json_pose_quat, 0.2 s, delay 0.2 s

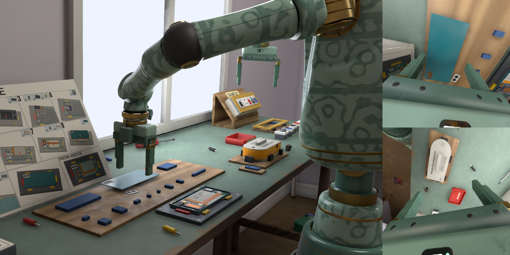R 384 -199 256, 0 0 -100, 88 48 0, 110. L 510 305 52, 0 0 -100, -100 2 0, 88. Camera -214 1259 415, 49 -85 -20, -86 -51 5
{"right": {"position": [0.384, -0.199, 0.256], "rotation": [0.000, -0.509, -0.861, -0.003], "gripper": 0.110}, "left": {"position": [0.510, 0.305, 0.052], "rotation": [0.001, 0.701, -0.713, -0.001], "gripper": 0.088}}

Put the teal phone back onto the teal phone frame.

{"right": {"position": [0.384, -0.199, 0.257]}, "left": {"position": [0.520, 0.305, 0.049], "rotation": [-0.002, 0.701, -0.713, 0.000]}}
